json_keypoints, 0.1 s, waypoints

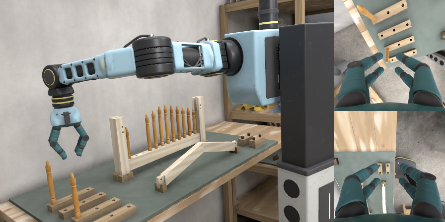R 372 -369 313, 0 0 -100, -97 -26 0, 43, tips 19 -30 131, 19 30 131, -19 30 131, -19 -30 131. L 225 650 227, 0 -1 -100, -13 -99 1, 26, tips 19 21 131, 19 -21 131, -19 -21 131, -19 21 131. Base. Camera -686 858 485, 84 -50 -18, -52 -85 -8
{"right": {"points": [371.7, -369.1, 433.0, 402.3, -361.2, 313.0, 341.0, -377.5, 313.1], "thumb": [18.6, -29.6, 131.2], "index": [18.6, 29.9, 131.1], "middle": [-18.6, 29.9, 131.1], "ring": [-18.6, -29.9, 131.1]}, "left": {"points": [225.2, 651.0, 347.4, 222.1, 627.5, 227.5, 228.2, 672.7, 227.2], "thumb": [18.6, 20.8, 130.9], "index": [18.6, -21.0, 130.8], "middle": [-18.6, -20.6, 131.1], "ring": [-18.6, 20.5, 130.9]}, "base": [0.0, 0.0, 0.000]}

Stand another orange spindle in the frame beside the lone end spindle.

{"right": {"points": [371.9, -369.7, 432.9, 402.7, -361.6, 312.8, 340.8, -377.6, 312.9], "thumb": [18.6, -29.9, 131.2], "index": [18.6, 30.5, 131.4], "middle": [-18.6, 30.4, 131.4], "ring": [-18.6, -30.4, 131.4]}, "left": {"points": [217.6, 660.8, 291.7, 215.2, 638.3, 171.7, 219.7, 683.9, 171.8], "thumb": [18.6, 20.7, 130.8], "index": [18.6, -21.0, 130.5], "middle": [-18.6, -20.7, 131.0], "ring": [-18.6, 20.6, 130.8]}, "base": [0.2, 0.0, 0.000]}
